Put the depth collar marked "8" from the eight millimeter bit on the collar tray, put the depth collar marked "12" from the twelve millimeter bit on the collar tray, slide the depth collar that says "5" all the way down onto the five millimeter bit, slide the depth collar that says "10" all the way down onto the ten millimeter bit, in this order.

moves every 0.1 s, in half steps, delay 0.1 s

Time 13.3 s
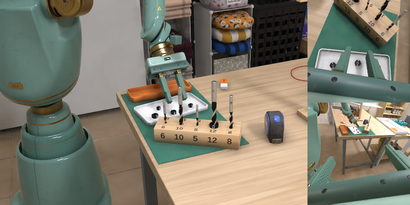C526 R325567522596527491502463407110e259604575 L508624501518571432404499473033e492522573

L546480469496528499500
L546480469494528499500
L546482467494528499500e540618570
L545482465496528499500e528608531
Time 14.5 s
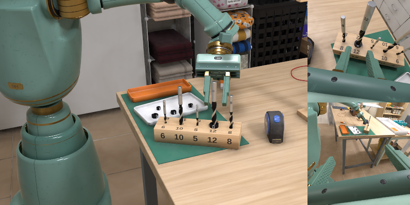C526 R325567522596527491502463407110e259604575 L528618479481564426403500525033e508568584

hold
hold
hold
hold
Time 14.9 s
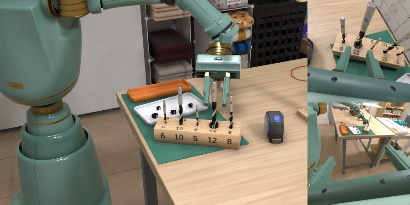C526 R326567522596527491502463407110e259604575 L527618479481565426403500525033e508567584

L497504493
L495510485
L493514474
L493518468
L493520468
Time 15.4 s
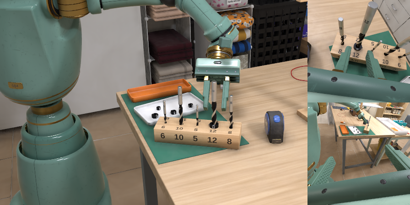C526 R326567522596527491502463407110e259604575 L526621475481565426403500525033e508569578

L492518470
L494514480
L496510491
L498508498
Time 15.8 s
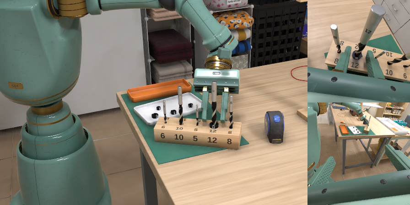C526 R326567522596527491502463407110e259604575 L525624469481565426403500525033e508570574

L500506498
hold
hold
L500500500500500500482
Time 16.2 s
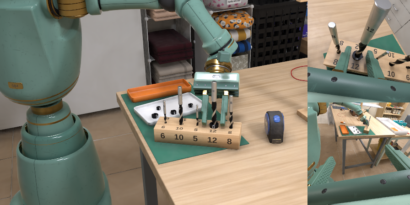C526 R326567522596527491502463407110e259604575 L525626468481565426403500525033e508570573

hold
hold
hold
hold
hold
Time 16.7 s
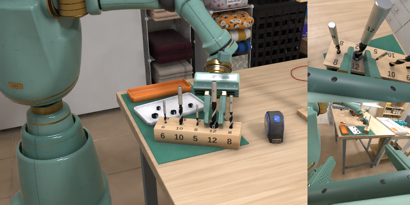C526 R326567522596527491502463407110e259604575 L525626468481565426403500525023e508570573

L500490502
L500478502
L500462500
L500448500
L500438502
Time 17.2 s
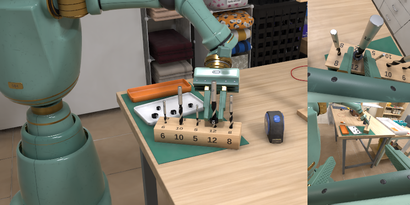C526 R326567522596527491502463407110e259604575 L525620468481565426403500525023e508568574

L500434502e499490512
L498434500e501496506
L500434498498500502500e499488506
L500432500e499484504
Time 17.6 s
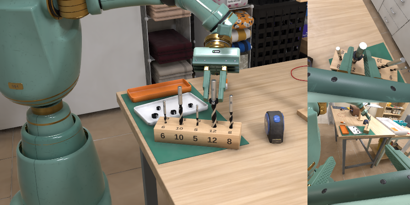C526 R326567522596527491502463407110e259604575 L525608469481565426403500525023e508566576

L500436502e500490500
L500450500
L500470500
L498484500500500500500
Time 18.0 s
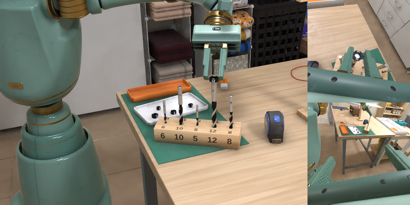C526 R326567522596527491502463407110e259604575 L525594469481564426403500525023e508563576

L500492500
hold
L500498500
hold
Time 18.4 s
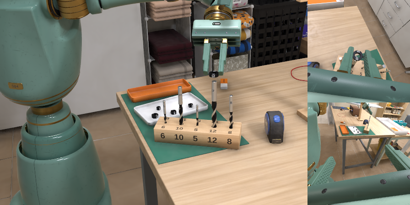C526 R326567522596527491502463407110e259604575 L525592468481564426403500525023e508563576

hold
L495500511500498500500
L489500524500496500500
L479498547500492500500
L469498565500488500500
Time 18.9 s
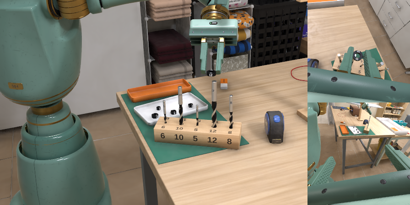C526 R326567522596527491502463407110e259604575 L523593474484565425402500521023e507561583

L462498580500486502500
L460502587500486502500e471440594
L460514587502484502500e457416583
L461526585502482500500e448408566
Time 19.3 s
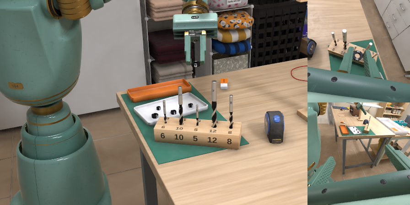C526 R326567522596527491502463407110e259604575 L514594492493564424400500508023e501547603

L463546574500484500500e452418541
L469566565500484500500e462428512
L480578551502484500500e481452485
L485586540502486500500e499474467
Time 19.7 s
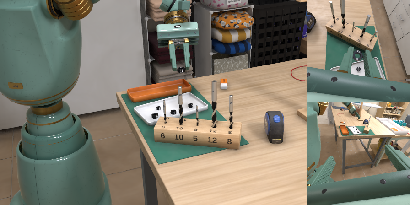C526 R325567522596527491502463407110e259604575 L508608506503565424400500495023e493532607

L487592532500488500500e515492452
L489592530500486500500e523504444
L490580525502488500500
L494566519502490500500
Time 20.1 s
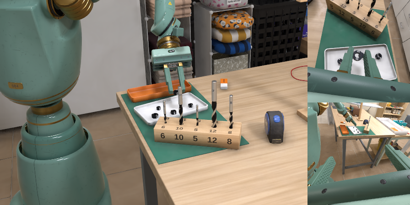C526 R326567522596527491502463407110e259604575 L505627512510565424401499486023e497533596

L495544513
L498524508
L499514504
L500510500500498500500
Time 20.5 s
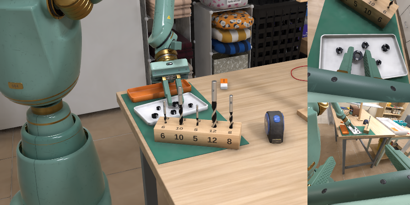C526 R326567522596527491502463407110e259604575 L504634514512565425401499484023e500536593

hold
L498502500500500500510
L498500502500500500509
hold
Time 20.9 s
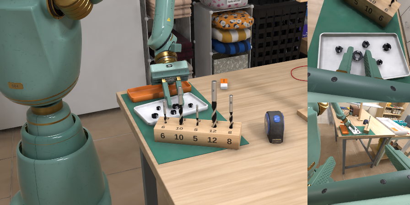C526 R326567522596527491502463407110e259604575 L504635514512565425401499483033e500537592

hold
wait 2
L502486502
L499472504500504500500
L489464506502514500500
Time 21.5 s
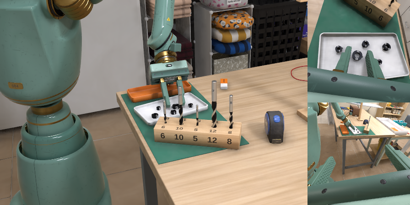C526 R326567522596527491502463407110e259604575 L504633514512565425401499483032e499535594

L480466508504522499489
L478480505506528499500
L477496503508534500500
L477504503508534500500e502574566
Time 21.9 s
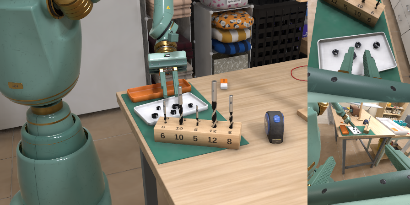C526 R325567522596527491502463407110e259604575 L500628515499568427400500502021e497540607

L477504503508534500500e502570546
L475504503510536500500e504560528
L477504503511534498500e508546512
L481504504506528499500e508530502
